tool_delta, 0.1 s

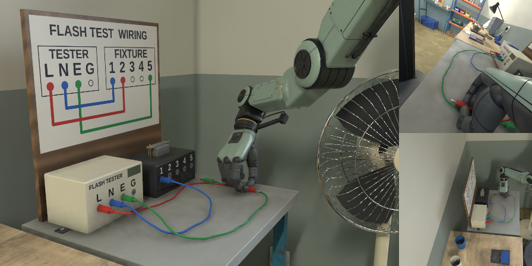R 119 355 982, 15 98 -13, -65 0 -76, 0, tips 23 39 128, 25 64 132, 8 52 80, -13 49 72. Base. Camera 1234, 0 20 98, 100 0 0

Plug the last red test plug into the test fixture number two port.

R502502493500500500501t501512496i503488493m500500497r500501497 B500500500
